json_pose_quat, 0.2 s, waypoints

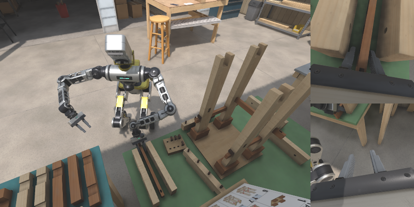R 419 -248 158, 32 66 -68, 91 -41 2, 39. L 492 162 19, 58 33 -74, 50 -87 0, 35. Base. Camera 1041 309 1077, -70 -6 -71, -8 100 -1
{"right": {"position": [0.419, -0.248, 0.158], "rotation": [0.208, -0.768, -0.500, -0.341], "gripper": 0.039}, "left": {"position": [0.492, 0.162, 0.019], "rotation": [0.091, -0.901, -0.243, -0.347], "gripper": 0.035}, "base": [0.000, 0.000, 0.000]}

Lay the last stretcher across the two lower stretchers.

{"left": {"gripper": 0.000}}
